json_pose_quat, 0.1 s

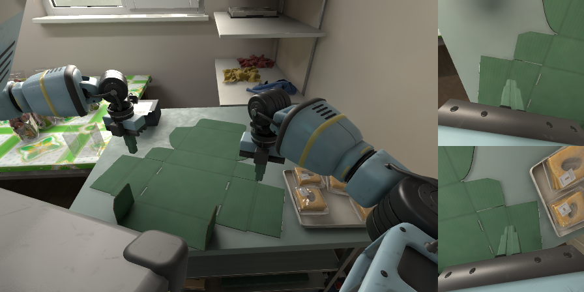R 558 -198 73, 0 0 -100, 1 -100 0, 0. L 557 207 72, -1 0 -100, -1 -100 0, 0. Base. Camera 115 -225 503, 76 24 -61, 30 -95 -1
{"right": {"position": [0.558, -0.198, 0.073], "rotation": [0.001, 1.000, 0.003, -0.001], "gripper": 0.000}, "left": {"position": [0.557, 0.207, 0.072], "rotation": [0.002, 1.000, -0.007, -0.005], "gripper": 0.000}, "base": [0.000, 0.000, 0.000]}

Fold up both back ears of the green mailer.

{"right": {"position": [0.601, -0.209, 0.057], "rotation": [0.002, 1.000, 0.004, 0.002]}, "left": {"position": [0.600, 0.217, 0.057], "rotation": [0.002, 1.000, -0.007, -0.001]}}
